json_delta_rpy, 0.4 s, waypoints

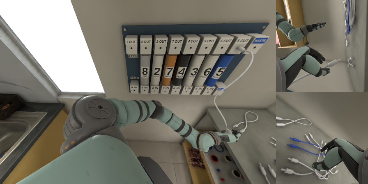R 615 -314 1015, -9 -3 -100, 35 -94 0, 27, tips 13 12 105, 13 67 105, 6 37 62. L 587 -64 974, 92 4 -38, -27 76 -59, 25, tips 13 -20 105, 18 -58 105, 4 -58 105. Base. Head 52 42. Camera 60 65 1500, 44 59 -68, 79 -62 -2

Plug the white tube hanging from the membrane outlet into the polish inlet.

{"right": {"position": {"x": -0.3, "y": -0.5, "z": -0.5}, "rotation": {"roll": 0.0, "pitch": -0.5, "yaw": 0.3}, "grip": 0.34, "thumb": {"thumb_x": -0.1, "thumb_y": 0.4, "thumb_z": 0.0}, "index": {"index_x": 0.1, "index_y": 0.8, "index_z": -0.1}, "middle": {"middle_x": 0.0, "middle_y": 0.1, "middle_z": 0.0}}, "left": {"position": {"x": 14.7, "y": -0.5, "z": -4.6}, "grip": 0.32, "thumb": {"thumb_x": 0.0, "thumb_y": 0.9, "thumb_z": 0.2}, "index": {"index_x": -0.1, "index_y": -0.9, "index_z": 0.1}}, "base": {"forward": 0.1, "left": 0.2, "turn_left": 0.0}}
